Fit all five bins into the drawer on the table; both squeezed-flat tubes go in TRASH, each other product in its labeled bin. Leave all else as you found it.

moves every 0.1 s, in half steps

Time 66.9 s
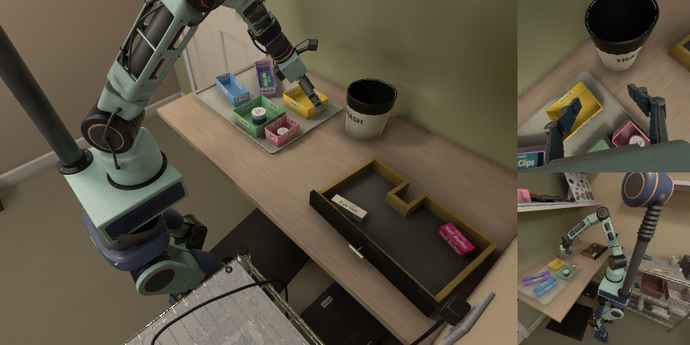C547 R537652466552585509519499402103e475539394

R555498404500496497497e490492435
R555500404499496498500
R557500404
R556498405500498497500
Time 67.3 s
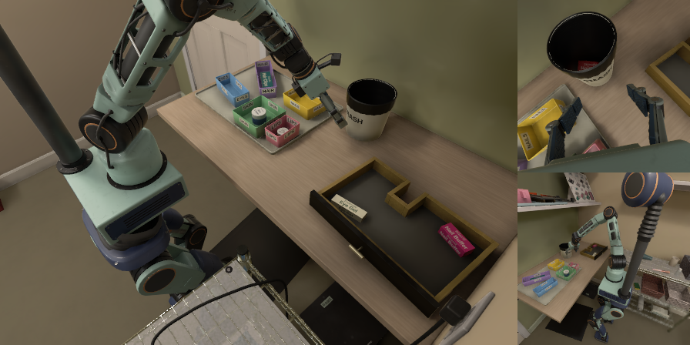C547 R549651445552584511523499403100e473538380

R555498404500496497496
R555498404502496499500e495512439
R554500407502496499500e499520438
R556500405500496497500e499524438
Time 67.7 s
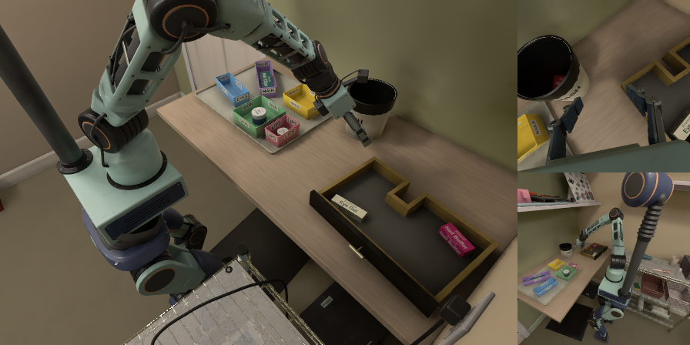C547 R561651424553584514526500403096e471540367

R554498407499496498497e501528436
R553498405499498498500e501534433
R555500404500498497500
R556500405500496497500
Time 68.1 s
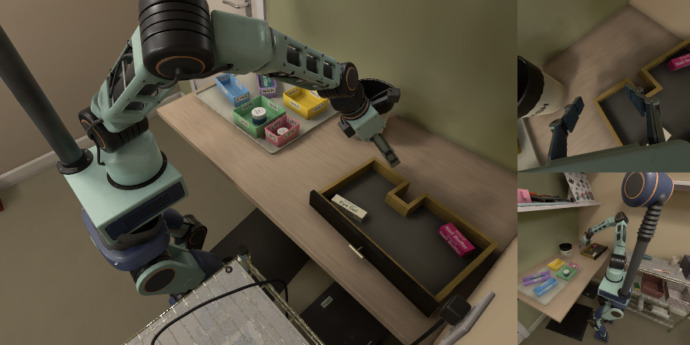C547 R573651404554583515528500404093e472548352

R556498402500496497496
R555500404500496497500
R555500404500496497500
R554500407500496497500
